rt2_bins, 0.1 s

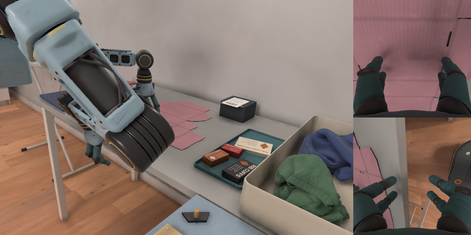R 324 -76 -5, 48 0 -88, -88 -1 -48, 59, tips 19 -36 120, 19 40 125, -19 40 125, -19 -39 125. L 563 52 28, -1 0 -100, -1 100 0, 112, tips 19 66 131, 19 -66 131, -19 -66 131, -19 66 131. Base. Camera -69 -676 404, 70 61 -38, 67 -74 5

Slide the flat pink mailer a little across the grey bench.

0 128 128 128 128 128 128 135 128 131 126 128 128 128 128 128 128 128 128 128 128 128 128 128 128 128 0 128 128 128 128 128 128 128 128 128 128 128 128 128 128 128
